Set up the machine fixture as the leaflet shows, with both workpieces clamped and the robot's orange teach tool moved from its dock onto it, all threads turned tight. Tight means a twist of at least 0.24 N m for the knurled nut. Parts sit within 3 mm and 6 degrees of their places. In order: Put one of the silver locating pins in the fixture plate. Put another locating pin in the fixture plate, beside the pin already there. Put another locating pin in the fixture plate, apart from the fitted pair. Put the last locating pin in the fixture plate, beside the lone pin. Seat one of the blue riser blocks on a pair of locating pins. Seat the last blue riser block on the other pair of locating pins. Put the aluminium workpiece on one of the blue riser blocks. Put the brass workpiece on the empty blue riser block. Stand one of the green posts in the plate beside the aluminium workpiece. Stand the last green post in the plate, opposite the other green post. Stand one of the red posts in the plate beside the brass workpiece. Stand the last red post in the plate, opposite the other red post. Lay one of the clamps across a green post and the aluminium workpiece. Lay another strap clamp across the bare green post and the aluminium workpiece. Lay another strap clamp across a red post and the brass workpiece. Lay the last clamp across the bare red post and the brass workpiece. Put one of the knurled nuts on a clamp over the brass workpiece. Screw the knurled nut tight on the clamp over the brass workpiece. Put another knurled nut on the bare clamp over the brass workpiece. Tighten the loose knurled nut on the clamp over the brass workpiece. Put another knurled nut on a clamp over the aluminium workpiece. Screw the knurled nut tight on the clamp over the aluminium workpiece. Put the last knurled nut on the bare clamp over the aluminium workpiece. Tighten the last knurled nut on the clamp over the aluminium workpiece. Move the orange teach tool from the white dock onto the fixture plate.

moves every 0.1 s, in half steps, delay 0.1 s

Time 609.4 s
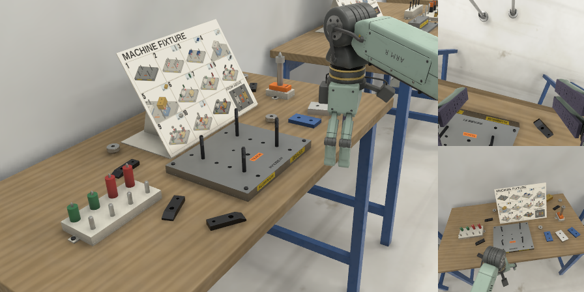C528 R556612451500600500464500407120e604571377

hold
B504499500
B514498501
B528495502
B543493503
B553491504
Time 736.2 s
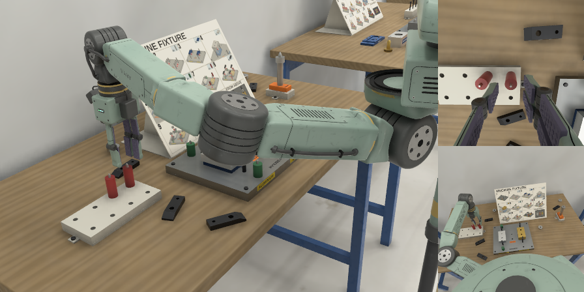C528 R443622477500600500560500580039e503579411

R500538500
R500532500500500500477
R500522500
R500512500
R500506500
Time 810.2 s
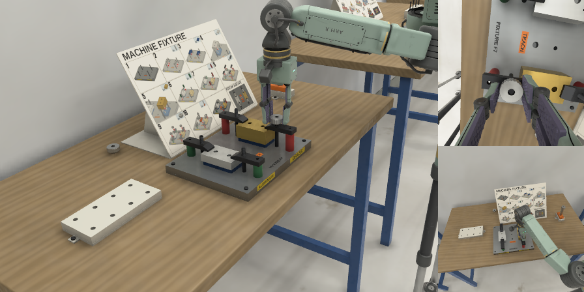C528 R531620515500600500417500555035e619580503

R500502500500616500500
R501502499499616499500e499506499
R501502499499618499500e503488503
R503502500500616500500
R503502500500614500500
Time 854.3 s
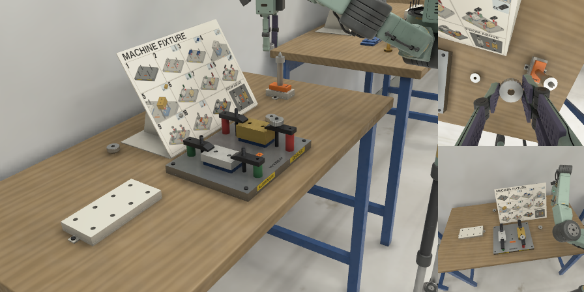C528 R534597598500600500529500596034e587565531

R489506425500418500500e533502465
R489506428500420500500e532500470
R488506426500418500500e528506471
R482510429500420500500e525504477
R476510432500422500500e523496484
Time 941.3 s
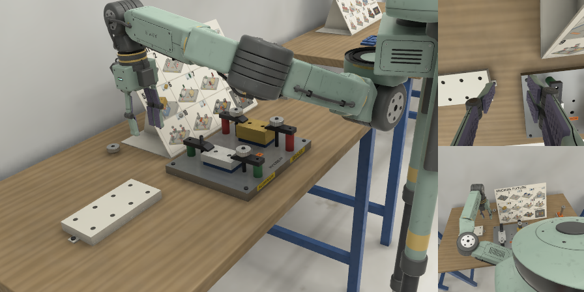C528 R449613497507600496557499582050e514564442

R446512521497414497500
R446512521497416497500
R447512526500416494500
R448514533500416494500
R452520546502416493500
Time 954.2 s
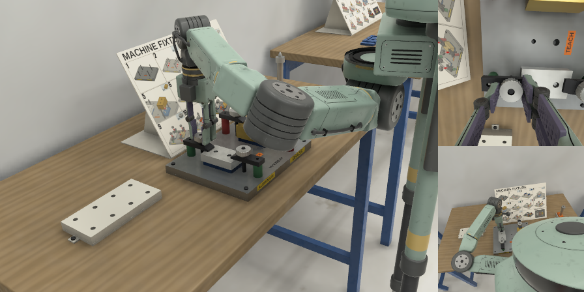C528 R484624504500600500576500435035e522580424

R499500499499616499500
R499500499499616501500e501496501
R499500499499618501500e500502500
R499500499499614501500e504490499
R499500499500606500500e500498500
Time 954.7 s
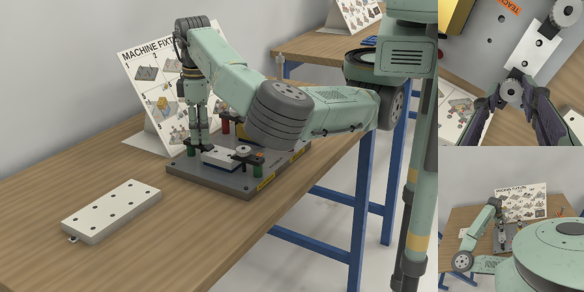C528 R484624504500600500482500402035e522580424

R499500499500588500500
R499500499500554500500
R500500500500522500500
hold
hold
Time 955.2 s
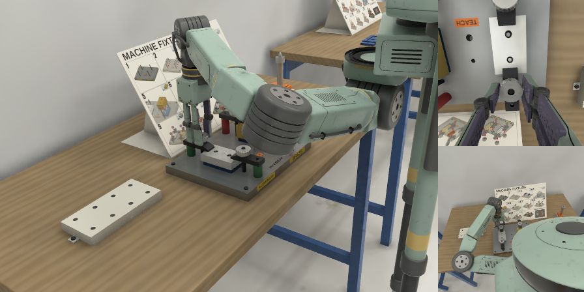C528 R484624504500600500435500424035e521582424

R500500500500498500510
R499500499500500500507
hold
R500500500
R501500501500494500500
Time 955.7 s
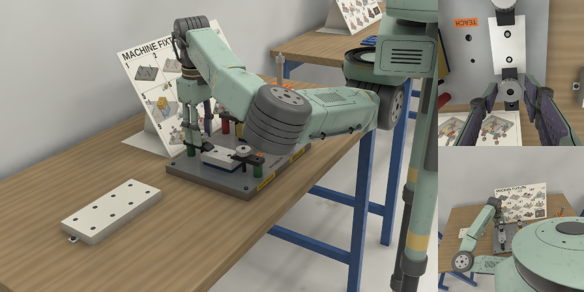C528 R484624504500600500435500424042e521582423

R501500501500464500500
R500500500500430500500
R500500500500406500500
R500500500500390500500e521452502
R500500500500384500500
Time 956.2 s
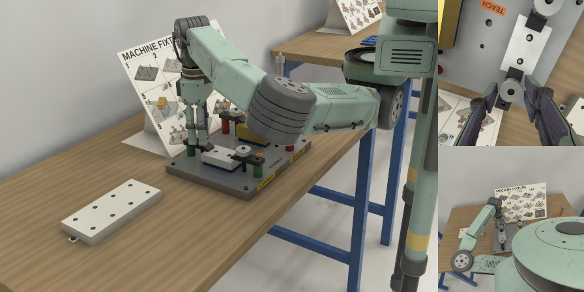C528 R484624504500600500482500402042e523577424

R500498500500384500500e514470503
R500500500500386500500e506488500
R500500500500386500500e497508497
R500500500500382500500e501498499
R500500500501382501500e500506497
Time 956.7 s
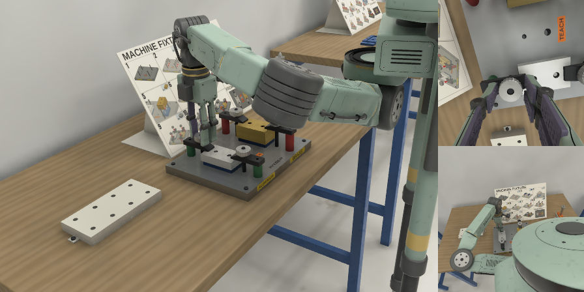C528 R484624504500600500575500434042e525571424

R500500500500382500500e504492499
R500500500500386500500e499504499
R500500500500384500500e500500500
R500500500500384500500e499506499
R500500500500382500500e503496500
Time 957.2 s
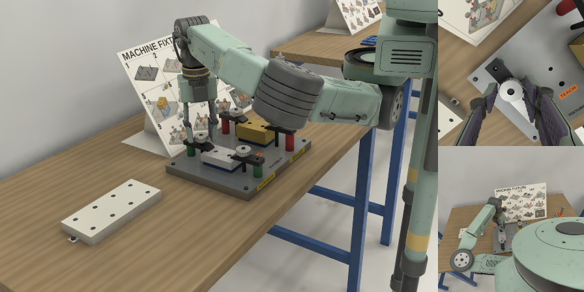C528 R484624504500600500595500531042e525571424

R500500500500382500500e500502500
R500500500500384500500e503494500
R500500500500384500500e500500500
R500500500500384500500e496508498
R500500500500384500500e499504499
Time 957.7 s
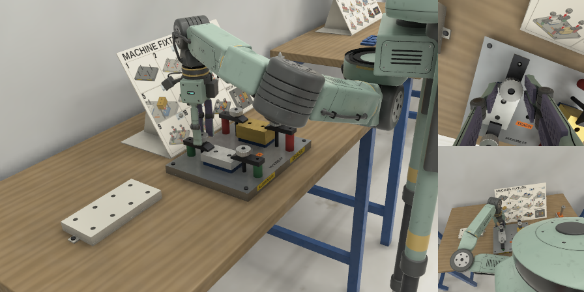C528 R484624504500600500520500598042e526570424

R500500500500384500500e500500500
R500500500500384500500e503496500
R500500500500384500500e500500500
R500500500500386500500e501496501
R500500500500398500500e501496501
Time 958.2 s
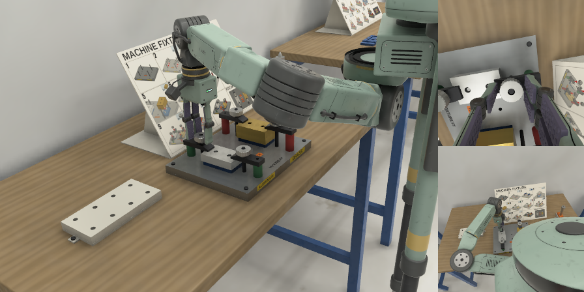C528 R484624504500600500420500560042e526571424

R500500500500410500500e497506500
R500500500500444500500
hold
hold
R500500500500500500489
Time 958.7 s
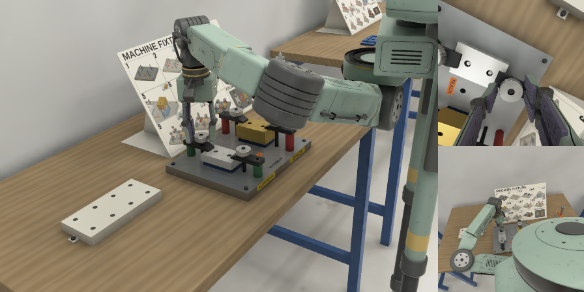C528 R484624504500600500402500521042e526571424

hold
hold
hold
R500500500500506500500
R500500500500536500500
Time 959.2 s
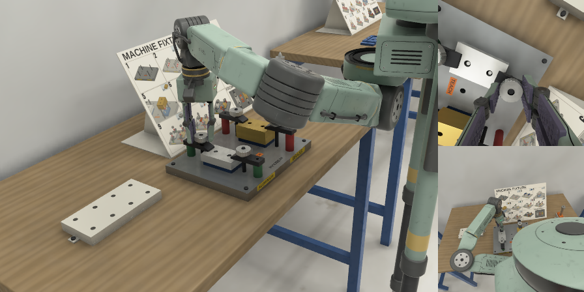C528 R484624504500600500402500521035e526571424

R500500500500570500500
R500500500500596500500e480544497
R500500500500608500500
R500500500500614500500e489526500
R500500500500616500500e496510501
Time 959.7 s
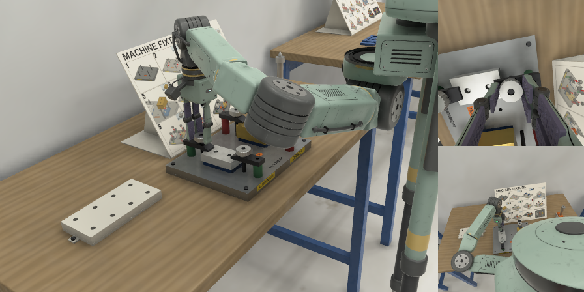C528 R484624504500600500441500581035e522578424

R500500500500616500500e501500499
R501500499500616500500e501500499
R501500499500618500500e503494500
R501500499500616500500e500498503
R501500499500618500500e497508500
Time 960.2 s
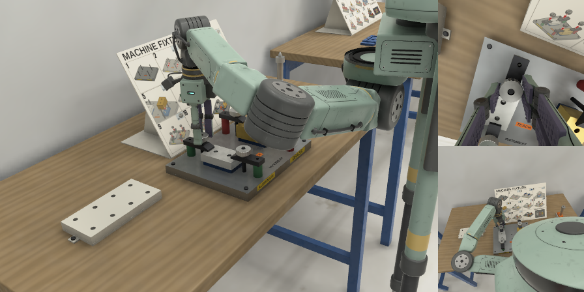C528 R484624504500600500540500592035e522579423

R501500499499616499500e499500501
R501500499499618499500e499500501
R501500499500616500500e503494500
R501500499500614500500
R501500499500616500500e501500499
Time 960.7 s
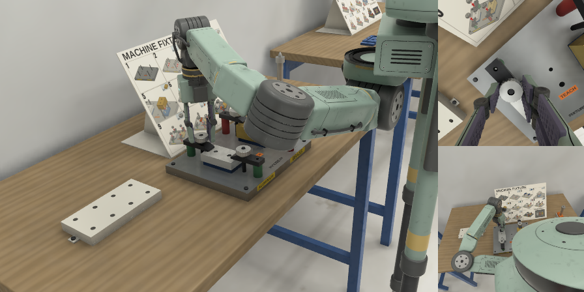C528 R484624504500600501599500512035e522580423

R500500497499616499500e499502501
R500500497499616501500e504490502
R500500497499616501500e499500501
R499500499500614500500e503490500
R499500499500616500500
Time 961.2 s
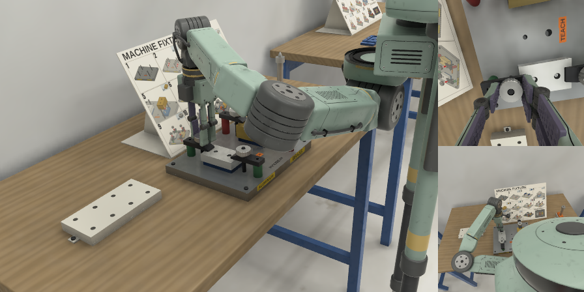C528 R484625504500600500552500414035e522580423

R499500499499616501500e499502501
R499500499499616501500e500496503
R499500499499614501500e504492499
R499500499500606500500e501494501
R500500500500588500500
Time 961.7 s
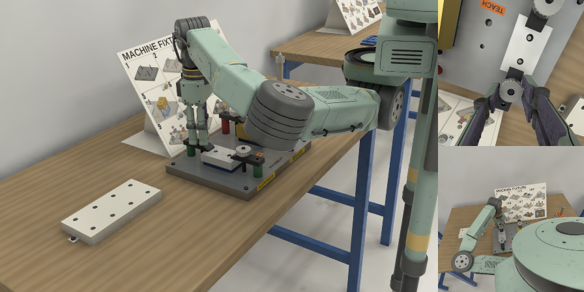C528 R484625504500600500455500411035e522580423

R500500500499552501500
R500500500499522501500
R500500500500504500500
hold
R500500500500500500510
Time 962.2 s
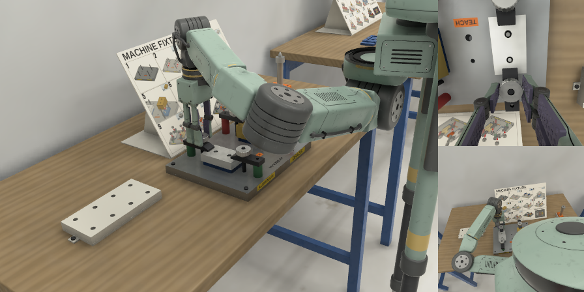C528 R484625504500600500435500424035e521581423

R500500500500500500507
hold
hold
R500500500500494500500
R500500500500464500500
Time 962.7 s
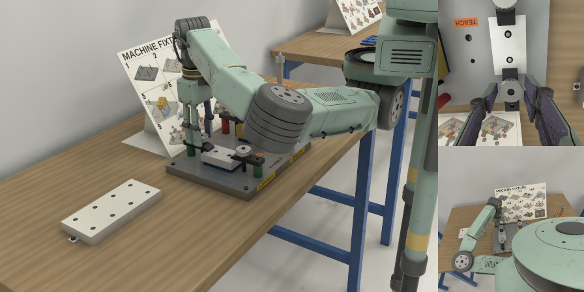C528 R484625504500600500435500424042e521581423

R500500500500432500500
R500500500500404500500e517460500
R500500500500392500500
R499500499500386500500
R500498500500386500500e510478502
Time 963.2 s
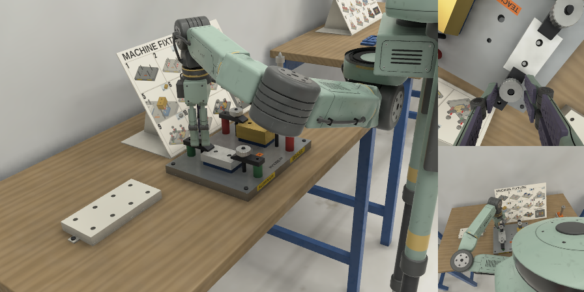C528 R484625504500600500502500400042e524574424

R500500500500384500500e504494499
R500500500501382501500e499506499
R500500500500384500500e501498499
R500500500500384500500e500500500
R500500500500386500500e503496500
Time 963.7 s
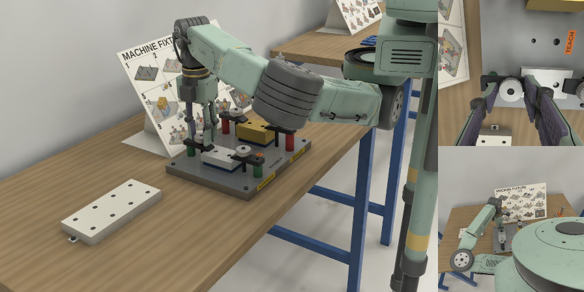C528 R484625504500600500587500452042e525571424

R500500500501384501500e501502499
R500500500500384500500e503494500
R500500500500382500500e499500501
R500500500500382500500e496508498
R500500500500384500500e500504497
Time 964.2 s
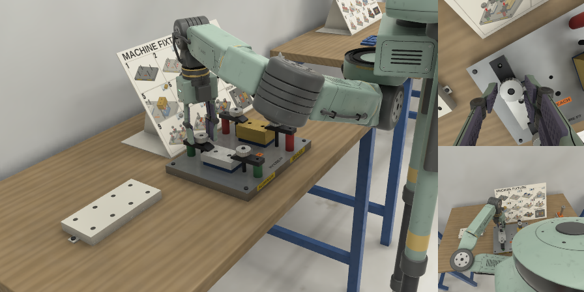C528 R484625504500600500586500551042e526570424

R500500500500382500500e500502500
R500500500500384500500e503496500
R500500500500386500500e501498499
R500500500500382500500e501494501
R500500500500386500500e496510498
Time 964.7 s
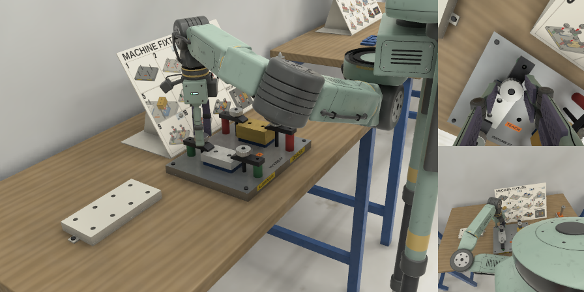C528 R484625504500600500500500600042e526570424

R500500500500384500500e501500499
R500500500500382500500e499504499
R500500500500384500500e504492502
R501500501500396500500e497504500
R500500500500412500500e497504500
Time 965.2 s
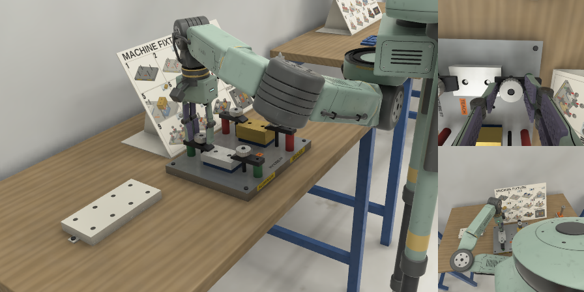C528 R484625504500600500414500551042e526571424

R500500500500446500500
hold
hold
R500500500500500500489
hold
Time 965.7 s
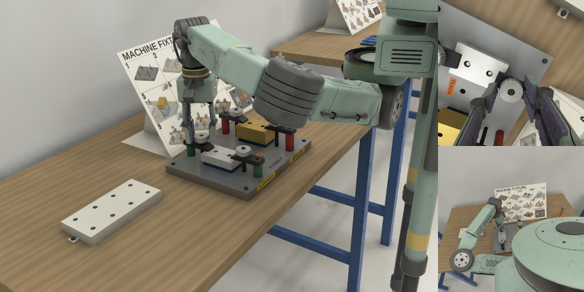C528 R484625504500600500402500521042e526571424

hold
hold
R500500500500506500500
R500500500500536500500
R500500500500568500500
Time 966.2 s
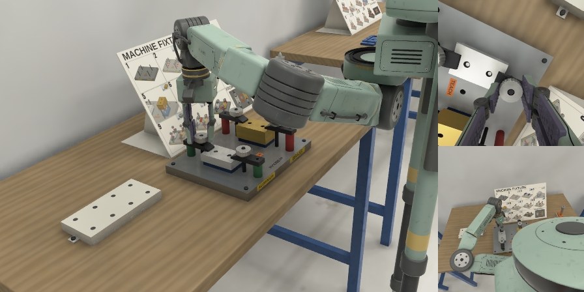C528 R484625504500600500405500530035e525572424

R500500500500594500500
R500500500500610500500e479550498
R500500500500614500500e483542500
R500500500500618500500e494514500
R501500499500616500500e500502500
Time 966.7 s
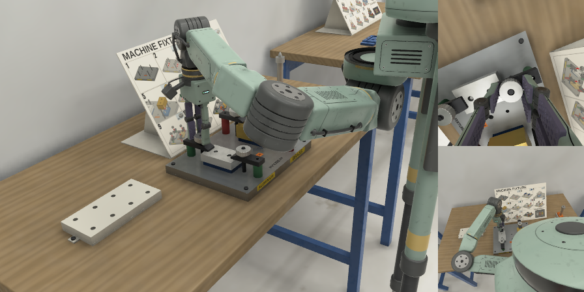C528 R484625504500600500468500595035e522580424

R501500499500618500500e503494500
R501500499500614500500e500502500
R501500499500618500500e503494500
R501500499499616499500
R501500499499614499500e500494503
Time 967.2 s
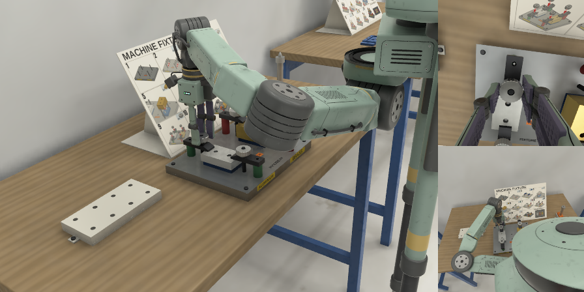C528 R484625504500600500558500582035e522580423

R501500499500618500500e500502500
R501500499500618500500e504492499
R501500499500616500500e499504501
R500500497499616501500e501500499
R500500497500616500500e499502501
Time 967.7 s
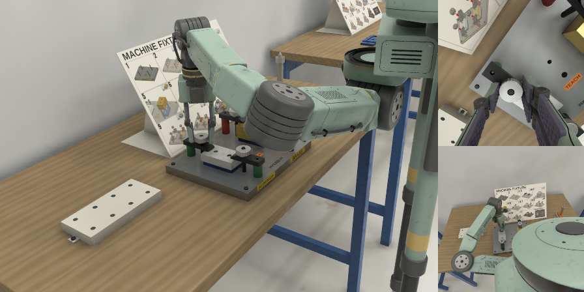C528 R484625504500600501600500492035e522580423

R500500497500618500500e501494501
R499500499499616501500e501494501
R499500499499616501500e496504504
R499500499499616501500e499500501
R499500499500614500500e499500501
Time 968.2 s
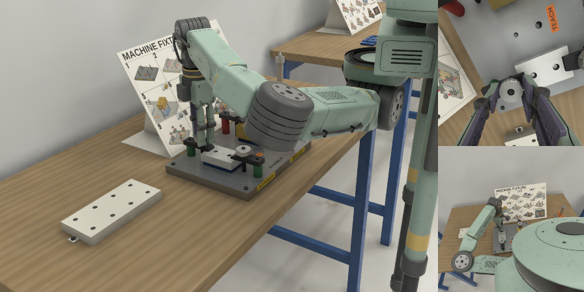C528 R484625504500600500543500410035e522580423

R499500499500618500500e503492500
R499500499499614501500
R500500500499604501500e501496501
R500500500500588500500e503492500
R500500500500556500500
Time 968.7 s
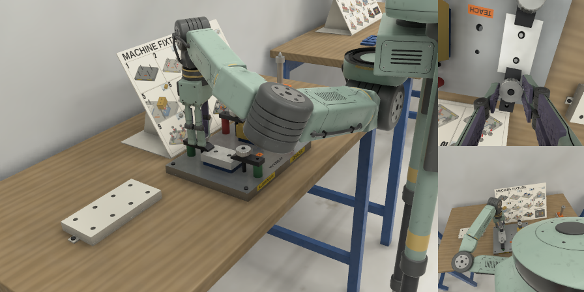C528 R484625504500600500449500414035e522581423

hold
hold
hold
R500500500500500500510
R500500500500500500507
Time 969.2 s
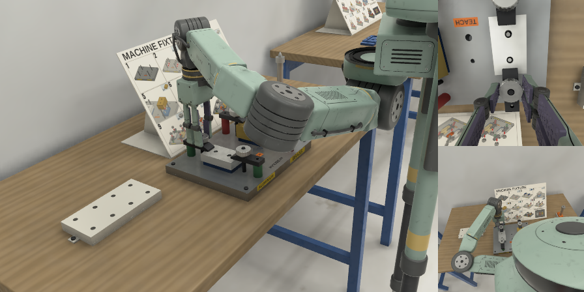C528 R484625504500600500435500424035e522580423

hold
hold
R500500500500482500500
R500500500500448500500
R500500500500416500500
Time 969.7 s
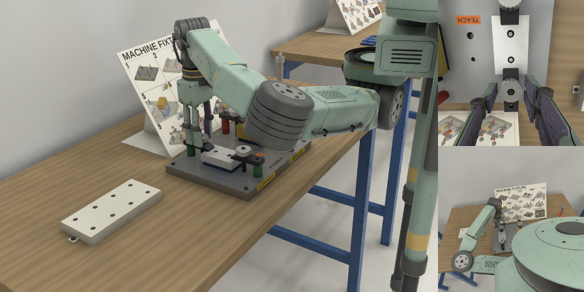C528 R484625504500600500442500418042e522580423

R500500500500396500500
R499500499500386500500e522448506
R500500500500384500500e514470503
R500498500500386500500e504490502
R500500500500384500500e496508498
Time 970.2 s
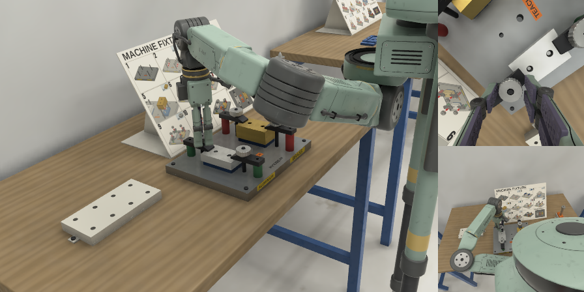C528 R484625504500600500533500405042e526570424

R500500500500382500500e501498499
R500500500500384500500e499504499
R500500500500384500500e503494500
R500500500501386501500e500502500
R500500500500384500500e499506499
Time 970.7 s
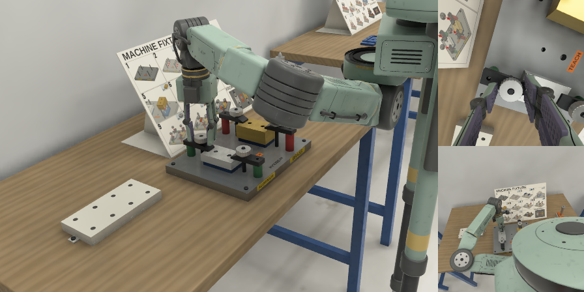C528 R484625504500600500598500481042e526571424

R500500500500384500500e497506500
R500500500500384500500e500500500
R500500500500382500500e500500500
R500500500500384500500e501496501
R500500500500386500500e501496501
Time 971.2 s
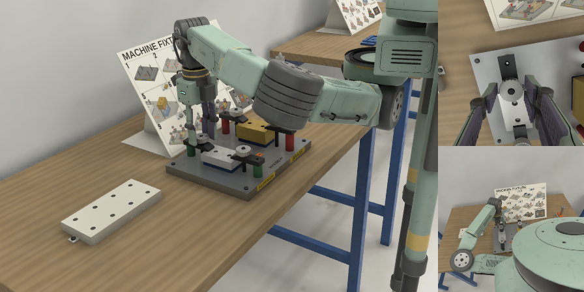C528 R484625504500600500566500575042e525571424

R500500500500384500500e503496500
R500500500500384500500e500500500
R500500500500384500500e496508498
R500500500500386500500e500500500
R500500500500386500500e500502500
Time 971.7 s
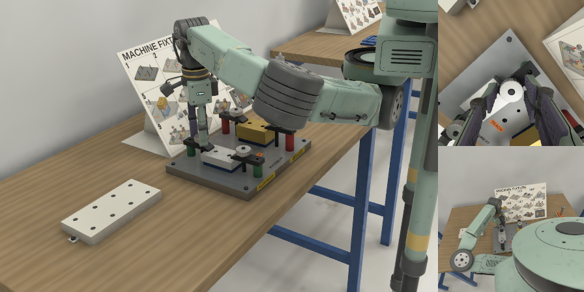C528 R484625504500600500459500591042e526571424

R500500500500384500500e503494500
R500500500500392500500e497504500
R500500500500402500500e499504499
R500500500500428500500
R500500500500462500500
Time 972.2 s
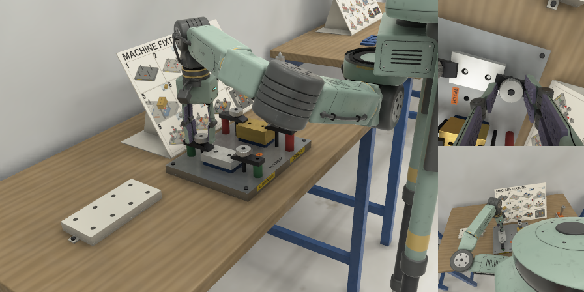C528 R484625504500600500405500530042e525571424

hold
R500500500
R500500500500502500489
hold
hold
